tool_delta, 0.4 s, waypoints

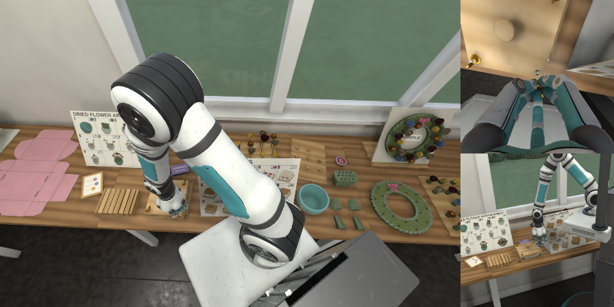R -225 825 301, 0 100 0, 72 0 -69, 8, tips 0 -9 147, 14 -4 146, 9 13 146, -5 10 148, -7 -1 147. Base. Camera 942, 0 82 58, 100 0 0

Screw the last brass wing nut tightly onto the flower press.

R500493522501499500493t500512493i488506492m493487492r509486490l515503491 B500500500
